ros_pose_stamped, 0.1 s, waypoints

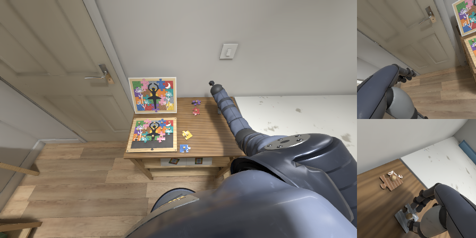R 494 -561 42, 0 0 -100, -17 -98 0, 23, tips 15 28 125, 24 66 126, 6 66 126, -10 40 66, -22 39 59. L 351 356 386, 0 0 -100, -100 0 0, 96, tips 15 12 123, 21 -106 124, 4 -106 125, -13 -107 122, -28 -104 102. Base. Head -26 54. Camera 116 -32 698, 53 -26 -81, -44 -90 0
right_pose: {position: {x: 0.4941, y: -0.5613, z: 0.0423}, orientation: {x: -0.996, y: 0.087, z: 0.001, w: 0.001}}
right_gripper: {position: 0.0225}
right_thumb: {thumb_x: 0.0147, thumb_y: 0.0282, thumb_z: 0.1247}
right_index: {index_x: 0.0238, index_y: 0.0656, index_z: 0.1257}
right_middle: {middle_x: 0.0064, middle_y: 0.0659, middle_z: 0.1259}
right_ring: {ring_x: -0.0101, ring_y: 0.0398, ring_z: 0.0657}
right_little: {little_x: -0.0217, little_y: 0.0394, little_z: 0.0593}
left_pose: {position: {x: 0.3506, y: 0.3557, z: 0.3856}, orientation: {x: 0.707, y: -0.707, z: 0.000, w: 0.000}}
left_gripper: {position: 0.0960}
left_thumb: {thumb_x: 0.0150, thumb_y: 0.0120, thumb_z: 0.1231}
left_index: {index_x: 0.0211, index_y: -0.1057, index_z: 0.1242}
left_middle: {middle_x: 0.0040, middle_y: -0.1062, middle_z: 0.1253}
left_ring: {ring_x: -0.0125, ring_y: -0.1069, ring_z: 0.1215}
left_little: {little_x: -0.0281, little_y: -0.1044, little_z: 0.1022}
base: {forward: 0.0000, left: 0.0000, turn_left: 0.000}
head: {pan: -0.451, tilt: 0.943}

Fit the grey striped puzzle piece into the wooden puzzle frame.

right_pose: {position: {x: 0.4942, y: -0.5614, z: 0.0272}, orientation: {x: -0.996, y: 0.085, z: 0.000, w: 0.003}}
right_gripper: {position: 0.0104}
right_thumb: {thumb_x: 0.0147, thumb_y: 0.0352, thumb_z: 0.1247}
right_index: {index_x: 0.0238, index_y: 0.0596, index_z: 0.1257}
right_middle: {middle_x: 0.0064, middle_y: 0.0599, middle_z: 0.1259}
right_ring: {ring_x: -0.0095, ring_y: 0.0402, ring_z: 0.0651}
right_little: {little_x: -0.0215, little_y: 0.0394, little_z: 0.0594}
left_pose: {position: {x: 0.3505, y: 0.3565, z: 0.3858}, orientation: {x: 0.707, y: -0.707, z: 0.000, w: 0.000}}
base: {forward: 0.0003, left: -0.0001, turn_left: 0.000}
